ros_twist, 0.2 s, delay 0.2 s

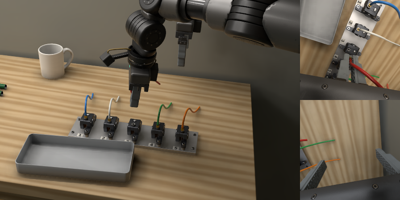R 579 -257 151, 0 0 -100, 0 -100 0, 110. L 678 2 132, 12 -6 -99, 20 -98 9, 7. Camera 508 918 753, 12 -82 -55, -99 -17 4

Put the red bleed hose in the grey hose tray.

right_twist: {linear: {x: 0.000, y: 0.000, z: 0.000}, angular: {x: 0.00, y: 0.00, z: 0.00}}
right_gripper: {position: 0.110}
left_twist: {linear: {x: -0.011, y: 0.036, z: 0.084}, angular: {x: 0.03, y: 0.03, z: 0.00}}
left_gripper: {position: 0.000}
